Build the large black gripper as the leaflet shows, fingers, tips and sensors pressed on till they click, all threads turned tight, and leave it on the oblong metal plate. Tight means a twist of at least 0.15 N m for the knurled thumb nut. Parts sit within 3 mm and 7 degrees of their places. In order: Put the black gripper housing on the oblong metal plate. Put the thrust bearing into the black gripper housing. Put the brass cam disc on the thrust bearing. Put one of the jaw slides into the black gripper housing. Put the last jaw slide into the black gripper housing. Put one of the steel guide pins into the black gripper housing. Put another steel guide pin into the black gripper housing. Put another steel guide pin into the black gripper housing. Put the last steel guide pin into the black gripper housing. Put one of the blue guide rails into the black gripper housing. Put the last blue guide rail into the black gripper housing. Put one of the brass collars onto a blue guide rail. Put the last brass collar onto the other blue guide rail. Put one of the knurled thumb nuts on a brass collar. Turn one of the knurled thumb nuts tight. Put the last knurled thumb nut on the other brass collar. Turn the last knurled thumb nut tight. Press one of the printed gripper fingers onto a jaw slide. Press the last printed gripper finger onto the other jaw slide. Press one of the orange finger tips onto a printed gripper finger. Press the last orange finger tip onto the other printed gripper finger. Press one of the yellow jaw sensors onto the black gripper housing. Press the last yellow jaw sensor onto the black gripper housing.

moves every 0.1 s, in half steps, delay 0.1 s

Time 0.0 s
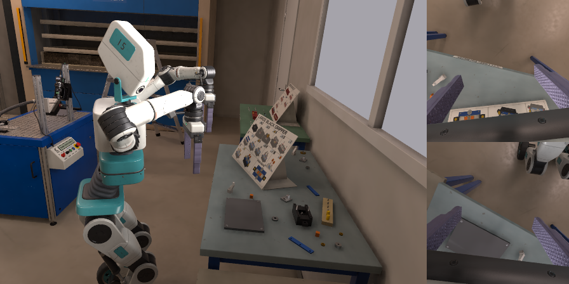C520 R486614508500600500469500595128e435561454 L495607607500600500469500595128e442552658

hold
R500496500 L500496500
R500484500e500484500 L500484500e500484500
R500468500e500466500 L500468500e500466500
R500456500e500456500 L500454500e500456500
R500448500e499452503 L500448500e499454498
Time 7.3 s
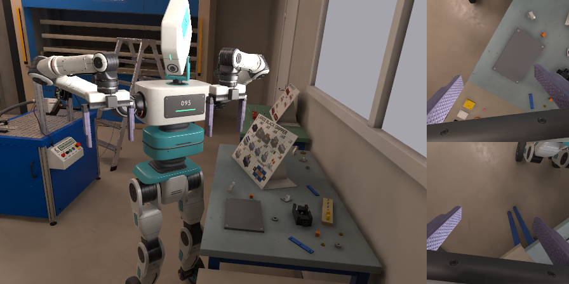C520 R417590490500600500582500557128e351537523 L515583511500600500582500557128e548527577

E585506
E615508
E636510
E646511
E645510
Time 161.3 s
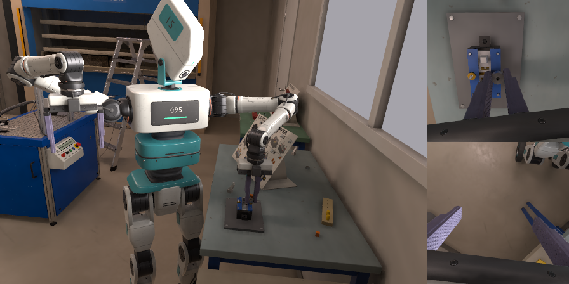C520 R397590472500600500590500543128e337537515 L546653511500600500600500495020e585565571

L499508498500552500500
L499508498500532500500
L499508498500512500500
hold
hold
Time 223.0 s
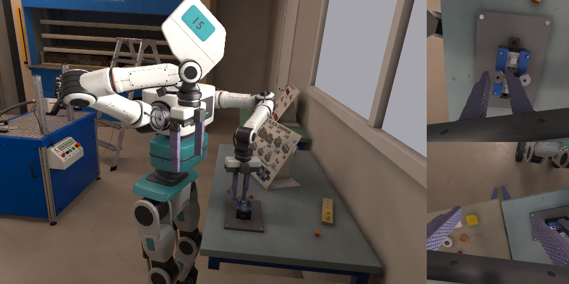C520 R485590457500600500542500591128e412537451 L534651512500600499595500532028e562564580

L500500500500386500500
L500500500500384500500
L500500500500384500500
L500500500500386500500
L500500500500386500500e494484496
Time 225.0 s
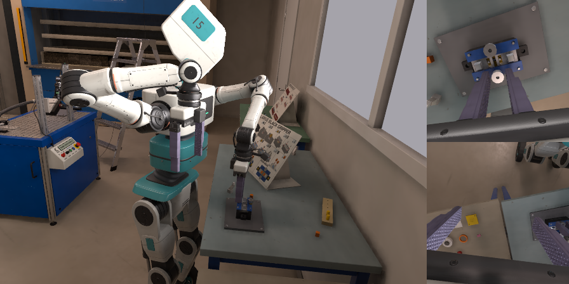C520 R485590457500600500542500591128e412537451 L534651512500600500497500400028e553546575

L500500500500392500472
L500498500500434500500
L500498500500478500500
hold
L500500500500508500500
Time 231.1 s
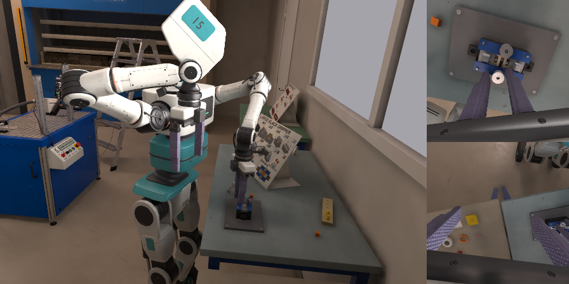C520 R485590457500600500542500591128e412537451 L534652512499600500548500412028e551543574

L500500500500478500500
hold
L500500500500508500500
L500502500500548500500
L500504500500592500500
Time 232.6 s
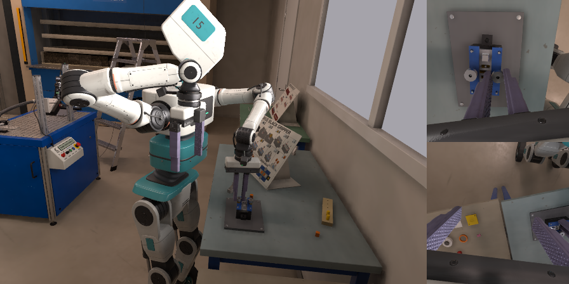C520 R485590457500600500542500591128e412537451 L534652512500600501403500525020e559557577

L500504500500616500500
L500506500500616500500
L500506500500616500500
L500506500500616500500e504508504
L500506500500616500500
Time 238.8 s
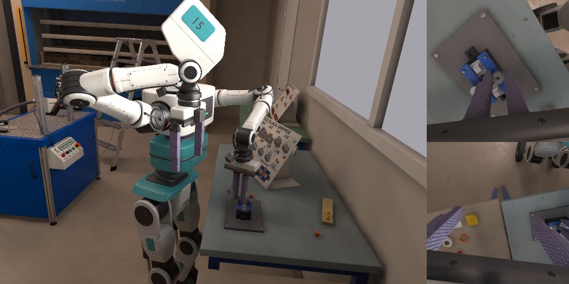C520 R485590457500600500542500591128e412537451 L534652512500600500439500579020e560560578

L502504502500616500500
L502504502500616498500e502508500
L502504500500616498500
L502504500500616498500
L502504500500616500500
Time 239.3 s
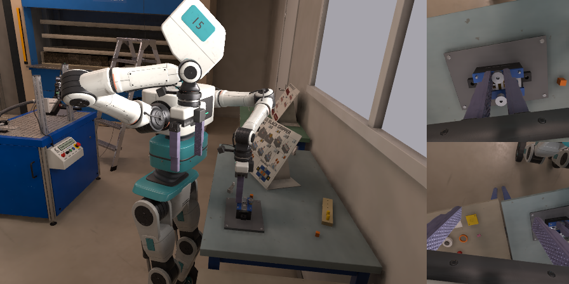C520 R485590457500600500542500591128e412537451 L534652512500600499532500595020e561563579

L502504500500616500500
L502504500500614500500
L502502500500614498500
L502502500500608498510
L502500500500568500508
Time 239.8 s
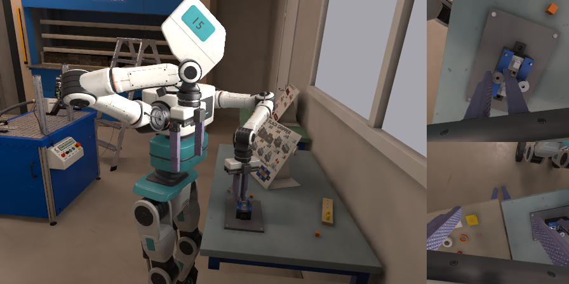C520 R485590457500600500542500591128e412537451 L534652512500600499598500517020e562566580

L500500500500524500500
hold
L498500500500492498500
L500500500500450500500e496486496
L500500500500408500500
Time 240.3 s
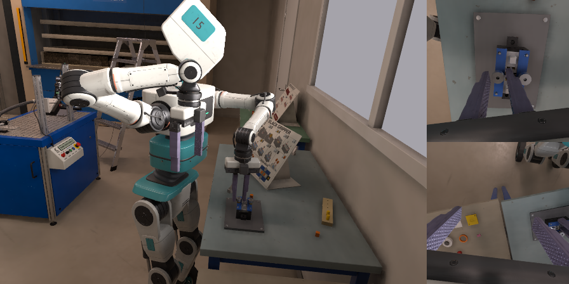C520 R485590457500600500542500591128e412537451 L534652512500600499597500523028e562566580

L502500500500390500500
L500500500500386500500
L500500500500384500500
L500500500500384500500
L500500500500386500500
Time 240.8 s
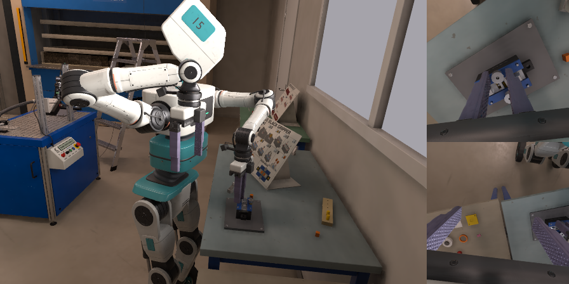C520 R485590457500600500542500591128e412537451 L534652512501600500526500596028e561563579

L500500500500386500500
L500500500498386500500e496484498
L500500500498386500500
L500500500500386500500
L500500500500384502500
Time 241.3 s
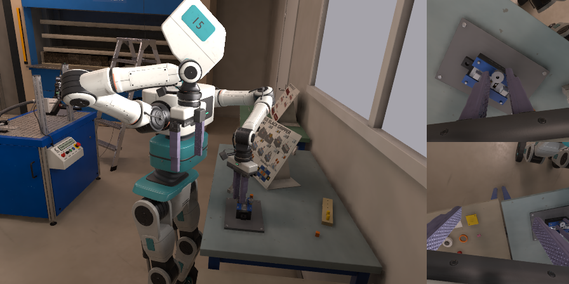C520 R485590457500600500542500591128e412537451 L534652512501600501427500568028e560560578

L500500500500384500500e492482496
L500500500500386500500
L500500498498386500500
L500500500500386500500
L500500500500386500500
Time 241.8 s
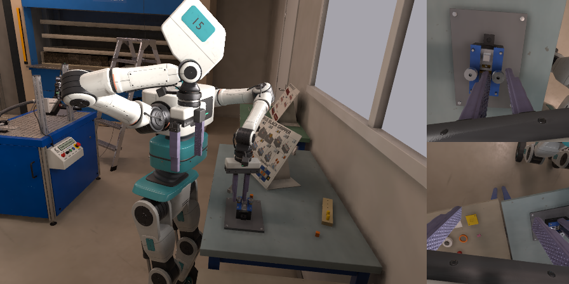C520 R485590457500600500542500591128e412537451 L534652512500600501406500466028e558555577

L500500500500386500500e488474494
L498500500500386500500
L500500500500386500500
L500500500500386500500
L500498500500386500500
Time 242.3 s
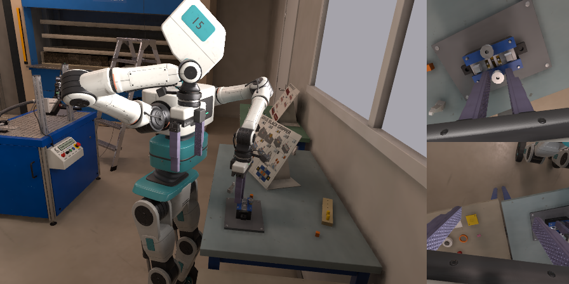C520 R485590457500600500542500591128e412537451 L534652512499600500486500401028e554549575

L500500500500384500500
L500500500500392500472
L500500500500434500500
L500500500500478500500
hold
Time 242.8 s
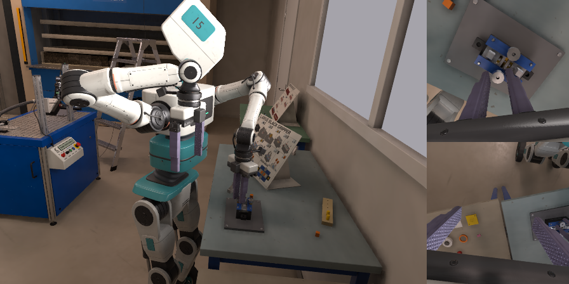C520 R485590457500600500542500591128e412537451 L534652512500600500556500417021e551544574

hold
hold
L500500500500508500500
L500502500500546500500
L500504500500586500500
L500504500500604500500
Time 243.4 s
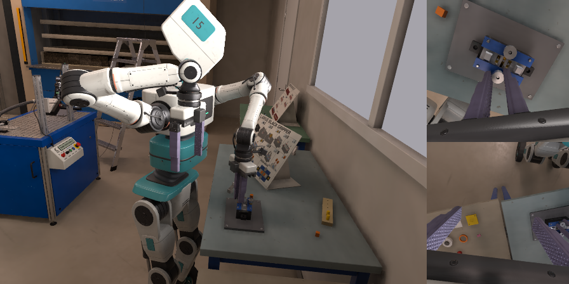C520 R485590457500600500542500591128e412537451 L534652512500600500526500403020e553547574

L500506500500610500500
L500508500500610500500
L500510500500610500500
L500510500500610500500
L500510500502610500500
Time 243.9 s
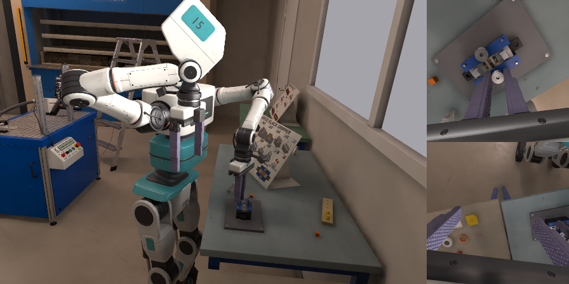C520 R485590457500600500542500591128e412537451 L534652512500600500430500429020e557553576

L500510500502610500500e506518502
L500510500500608500500
L500510500500608500500
L500510500500610500500
L500510500500610500500
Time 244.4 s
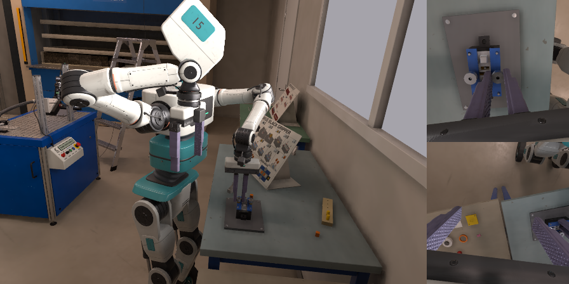C520 R485590457500600500542500591128e412537451 L534652512501600500403501523020e559558577

L500510500500610500500
L500510500502610500500
L500510500502610500500
L500510500500610500500e504514502
L500510500500610500500e504514502
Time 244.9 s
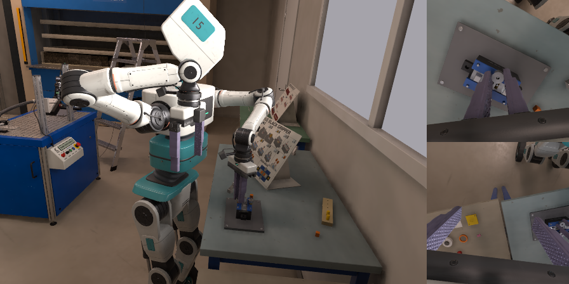C520 R485590457500600500542500591128e412537451 L534652512501600500470500595020e560562578

L500510500500610500500e504514502
L500510500502602500500e502512500
L500510500502564500500
hold
L500510500500504500500
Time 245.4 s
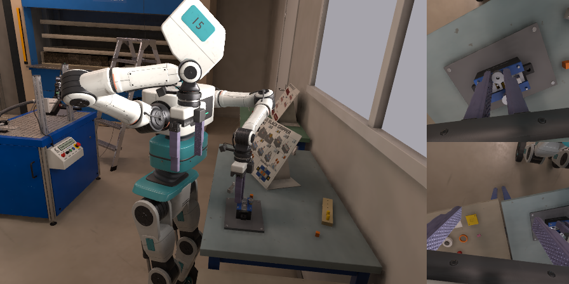C520 R485590457500600500542500591128e412537451 L534652512501600500538500592020e561563579

hold
L500510500500504502500
L500510500500524502500
L500510500500546500500
L500510500500556500500
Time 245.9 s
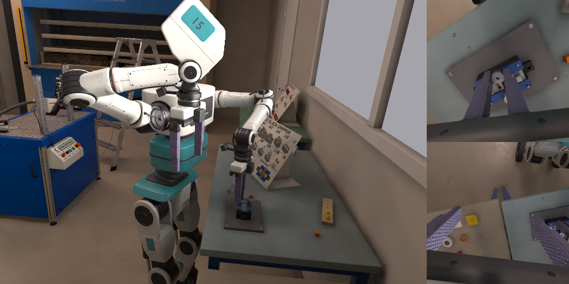C520 R485590457500600500542500591128e412537451 L534652512501600500554500584020e561564579

L500510500500558500500
L500510500500558500500
L500510500500558500500
L500510500500558500500
L500510500500558500500
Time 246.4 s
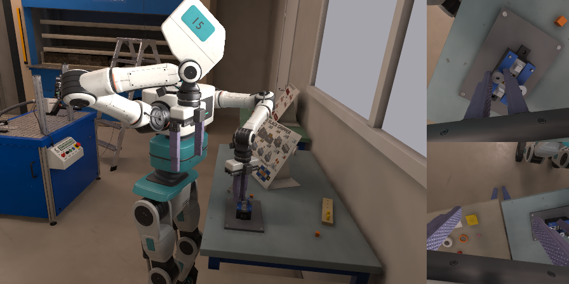C520 R485589457500600500542500591128e412537451 L534652512500600499589500545020e562566580

L500510500500560500500
L500510500500556500500
L500508502500536500500
L500508502
hold
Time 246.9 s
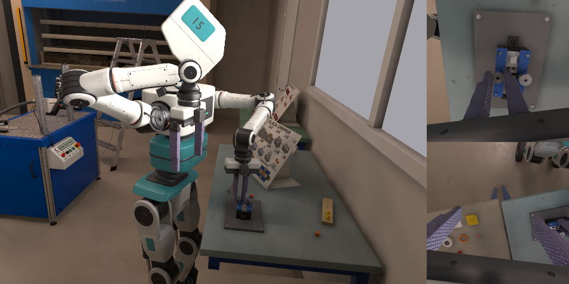C520 R485590457500600500542500591128e412537451 L534653512500600499600500509021e562567580

L500508502502500500500
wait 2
L500506502
L500504502502500500510
L500504502502500500507
hold
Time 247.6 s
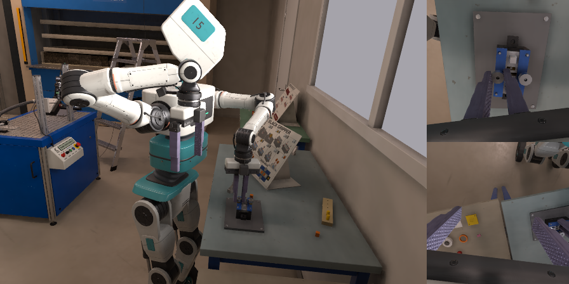C520 R485590457500600500542500591128e412537451 L534653512500600499600500509021e562567580

hold
hold
hold
hold
hold
L500478500
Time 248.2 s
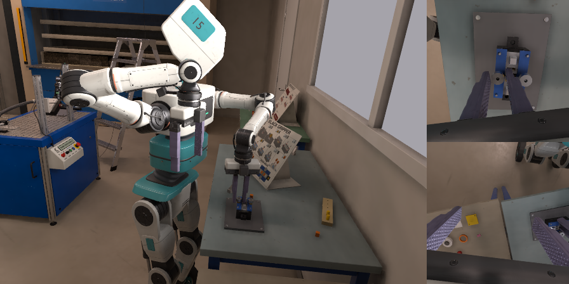C520 R485590457500600500542500591128e412537451 L534653512500600500600500509028e562567580

L500456504500498500503
L497456528500488500500e509466524
L493470558500474500500e519462546
L490484594500458500500e528468571
L485496622500444500500
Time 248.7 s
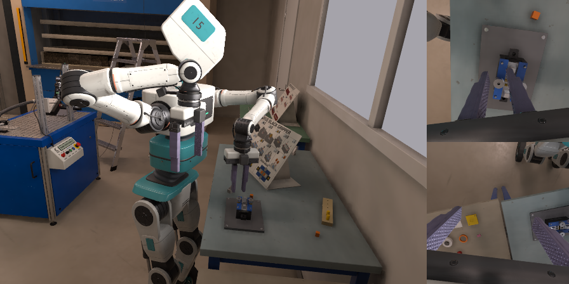C520 R485590457500600500542500591128e412537451 L532644524500600499596500528031e566559590

L483506632502440500500
L483512628502442502500
L486526606502452502500
L490536576502466502500
L493526540502482500500
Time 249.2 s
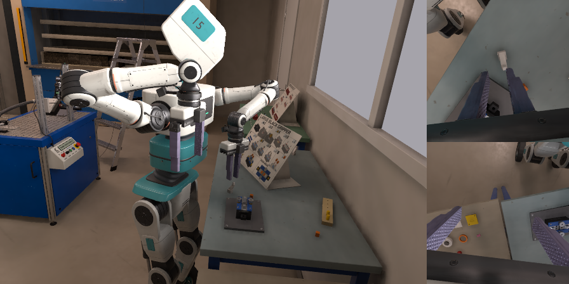C520 R485589457500600500542500591128e412537451 L529649555500600499573501569031e572558612

L498508512502494500500
L500502502
hold
hold
hold
L502512500
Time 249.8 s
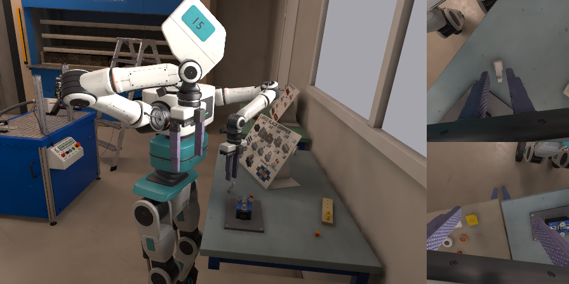C520 R485590457500600500542500591128e412537451 L528651556500600500571500571031e572558612

L502528502e500510492
L502544502
L500552500
L500546500
L500534500
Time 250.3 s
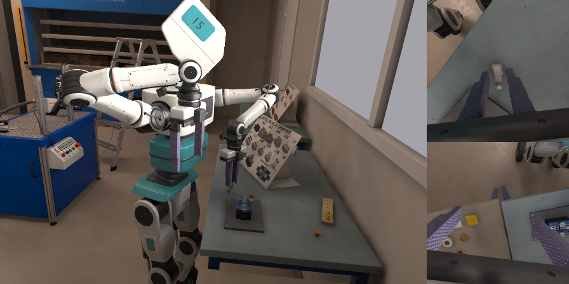C520 R485590457500600500542500591128e412537451 L529661557500600500571500570031e573564610

L500518500
hold
hold
L500500502500502500469
hold
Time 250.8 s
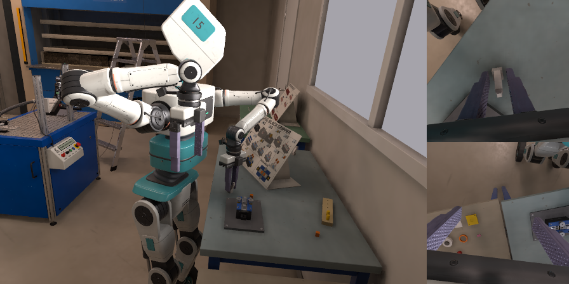C520 R485590457500600500542500591128e412537451 L529664557500600500571500570031e573566609

L500500500
hold
hold
hold
hold
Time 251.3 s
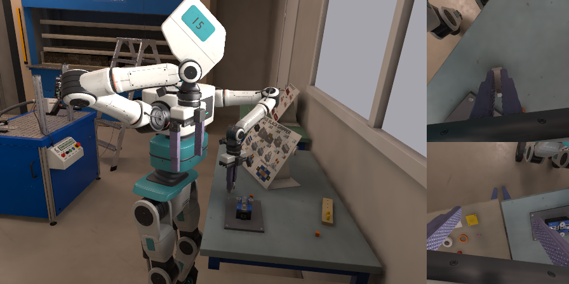C520 R485590457500600500542500591128e412537451 L529664557500600500572500570011e573566609

hold
hold
hold
L502480496500502500500
L504454486500510500500
L517424452500532500500
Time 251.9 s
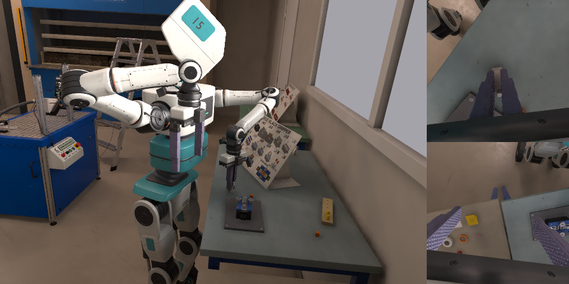C520 R485590457500600500542500591128e412537451 L529661556500600500573500569011e573563610

L528408417502556500500
L535420391502574500500
L537446381500582500500
L537474387498578500500
L532498403498568498500
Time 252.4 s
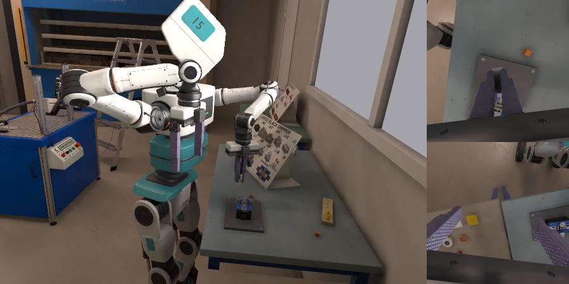C520 R485590457500600500542500591128e412537451 L537642530499600501599500515011e568558594

L521520438498544498500
L511532472498520498500
L506526492
L502514498
L500506500
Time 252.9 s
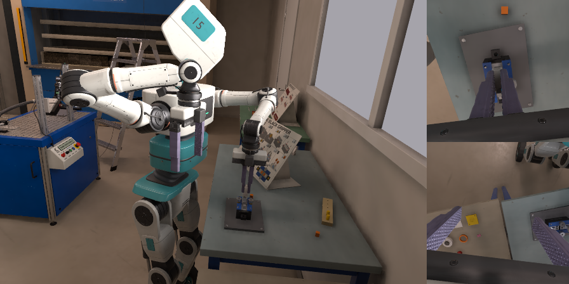C520 R485590457500600500542500591128e412537451 L541646519500600500599500487011e566563588

hold
hold
hold
L500502500500502500500
L500504500
L500506500498502502500
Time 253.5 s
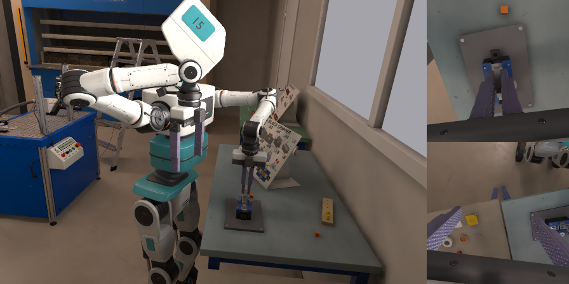C520 R485590457500600500542500591128e412537451 L541647519500600500599500486011e566563587

L500508500
L500510500
L498510500
L500510500
L500510500
